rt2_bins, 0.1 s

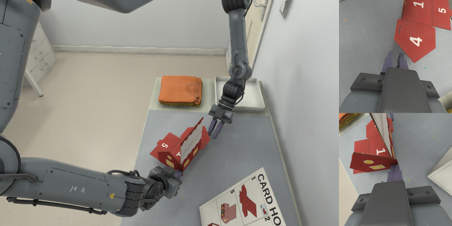R 251 -174 88, 2 72 -69, 100 -3 0, 0. L 257 86 38, -2 -72 -70, -100 2 0, 18. Base. Camera 452 -460 781, -41 54 -73, 82 57 -4

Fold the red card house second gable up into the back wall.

0 128 128 128 128 128 128 255 127 121 131 128 128 128 208 128 128 128
